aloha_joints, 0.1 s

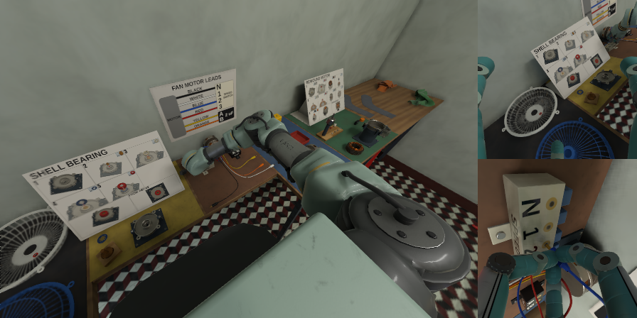R joints 78 21 -116 81 56 -80 138, 657 -184 60, 64 -29 -72, 64 -32 70, 2, tips 0 -8 141, 10 1 143, -10 0 143. L joints -31 45 79 110 -89 101 -153, 283 510 375, 80 -54 -25, -50 -84 21, 142, tips 0 82 147, 71 -41 147, -71 -41 147. Torso joints 444. Base. Head -33 48. Camera 91 -41 677, 57 -37 -74, -54 -84 0
[-0.549, 0.790, 1.374, 1.920, -1.560, 1.755, -2.662, 1.00, 0.000, 0.082, 0.147, 0.071, -0.041, 0.147, -0.071, -0.041, 0.147, 1.358, 0.358, -2.032, 1.420, 0.973, -1.403, 2.414, 0.02, 0.000, -0.008, 0.141, 0.010, 0.001, 0.143, -0.010, 0.000, 0.143, 0.444, 0.000, 0.000, 0.000, -0.572, 0.829]

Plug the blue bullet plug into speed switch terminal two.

[-0.549, 0.791, 1.374, 1.920, -1.560, 1.755, -2.661, 1.00, 0.000, 0.082, 0.147, 0.071, -0.041, 0.147, -0.071, -0.041, 0.147, 1.352, 0.356, -2.032, 1.410, 0.967, -1.395, 2.411, 0.03, 0.000, -0.001, 0.137, -0.013, -0.006, 0.128, 0.014, -0.004, 0.128, 0.444, 0.000, 0.000, 0.000, -0.570, 0.829]
